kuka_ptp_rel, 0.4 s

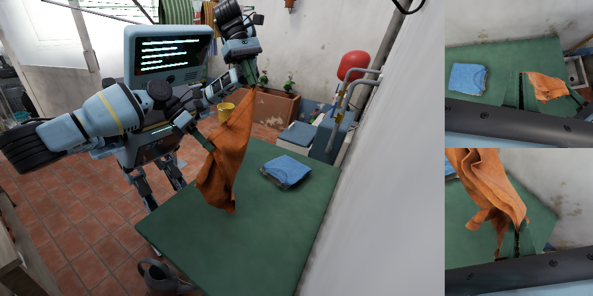R joints 153 38 -83 119 -102 77 23, 524 -75 1084, 70 29 -66, 69 -53 50, 4. L joints 161 18 -67 76 -94 108 45, 542 90 1254, 60 -8 -80, -22 -97 -6, 3. Torso joints 281. Base. Camera 890 -416 1409, -57 62 -55, 72 69 3

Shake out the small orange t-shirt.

R: PTP_REL {A1 0.21, A2 0.02, A3 3.05, A4 -3.20, A5 1.55, A6 4.03, A7 -10.56}
R: GRIP(1.4)
L: PTP_REL {A1 0.36, A2 0.81, A3 -0.86, A4 2.52, A5 -1.00, A6 -0.07, A7 -11.51}
L: GRIP(5.6)
SET_torso({t1 -1.0})
